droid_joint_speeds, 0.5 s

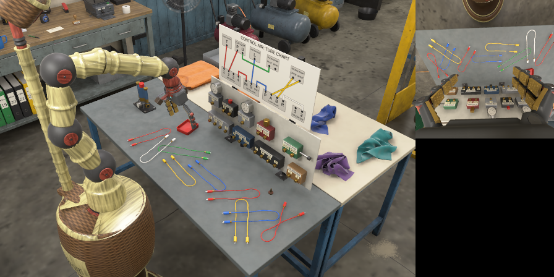R joints 14 -23 21 115 1 55 -2, 422 -97 421, 20 -5 -98, 21 98 0, 132. Torso joints 253. Base. Camera -584 -1046 1394, 61 50 -61, 62 -78 -2

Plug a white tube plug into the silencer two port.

[0.00, 0.00, 0.00, 0.00, 0.00, 0.00, 0.00, 0.00, -0.055, 0.000, 0.000, 0.000]
